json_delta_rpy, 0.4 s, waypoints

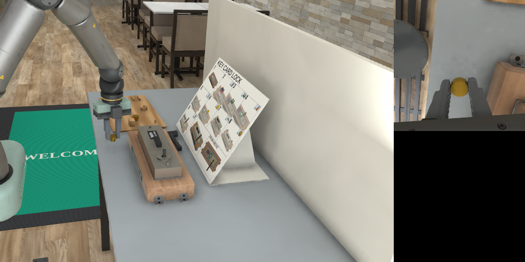R 410 170 49, -1 0 -100, 97 26 -1, 23. Base. Camera 284 -1063 656, 29 86 -43, 95 -29 6

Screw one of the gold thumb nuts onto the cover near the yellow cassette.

{"arm": {"position": {"x": 19.4, "y": -43.8, "z": 88.7}, "rotation": {"roll": 0.0, "pitch": -0.3, "yaw": 5.6}, "grip": 0.00}}
